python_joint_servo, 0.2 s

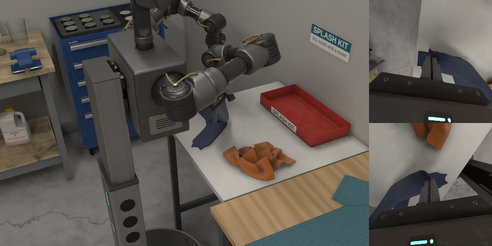R joints 99 -12 -108 114 -69 0 88, 336 44 982, 1 0 -100, -81 -59 -1, 2. L joints 103 47 -120 108 -68 2 -30, 489 351 982, 1 0 -100, 1 -100 0, 2. Torso joints 817. Base. Camera -326 -1337 1990, 29 78 -56, 92 -38 -5
right.servo_j([1.732, -0.207, -1.877, 1.986, -1.199, 0.005, 1.537])
right.gripper.move(0.002)
left.servo_j([1.802, 0.812, -2.089, 1.881, -1.192, 0.043, -0.520])
left.gripper.move(0.002)
torso.move(0.817)
base.move(0.000, 0.000, 0.000)

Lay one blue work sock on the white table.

right.servo_j([1.683, -0.228, -1.913, 1.997, -1.186, -0.051, 1.544])
right.gripper.move(0.000)
left.servo_j([1.756, 0.840, -2.098, 1.927, -1.167, -0.015, -0.488])
left.gripper.move(0.000)
